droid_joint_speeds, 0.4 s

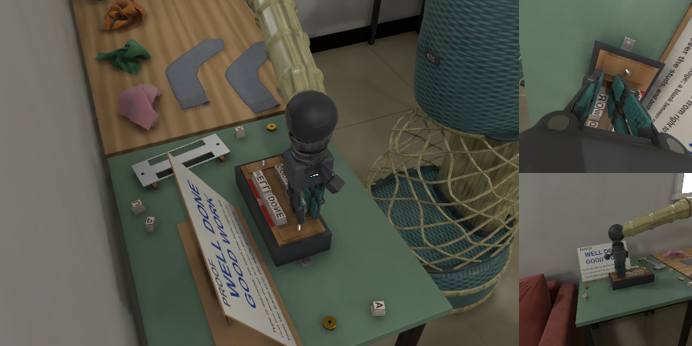R joints 106 -1 75 84 108 78 -9, 675 282 85, 0 -1 -100, 100 0 0, 19. Torso joints 487. Camera 973 863 822, -24 -67 -70, -94 35 -2

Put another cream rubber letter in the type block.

[0.00, 0.00, 0.00, 0.00, 0.00, 0.00, 0.00, 0.70, 0.000]
